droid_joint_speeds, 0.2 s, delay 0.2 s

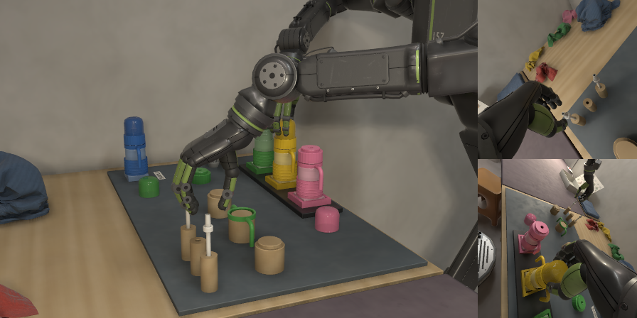R joints 21 92 -48 130 81 -32 -13, 327 -282 163, 2 -1 -100, 64 77 0, 40, tips 14 17 124, 22 73 125, 3 73 125, -12 66 122, -28 88 110. L joints 75 26 -84 66 -118 49 -154, 654 118 160, 1 -1 -100, -94 34 -1, 29, tips 15 -24 125, 21 -69 126, 4 -69 126, -13 -69 122, -28 -71 109. Torso joints 457. Base. Camera 903 904 470, -34 -90 -28, -93 36 -1

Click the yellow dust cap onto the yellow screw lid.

[0.00, 0.00, 0.00, 0.01, -0.01, 0.01, 0.01, 0.74, 0.000, 0.000, 0.000, 0.000, 0.000, 0.000, 0.000, 0.000, 0.000, 0.000, 0.000, 0.000, 0.000, 0.000, 0.000, 0.00, 0.01, 0.00, 0.01, -0.01, 0.00, 0.01, 0.69, 0.000, 0.000, 0.000, 0.000, 0.000, 0.000, 0.000, 0.000, 0.000, 0.000, 0.000, 0.000, 0.000, 0.000, 0.000, 0.001, 0.000, 0.000, 0.00]
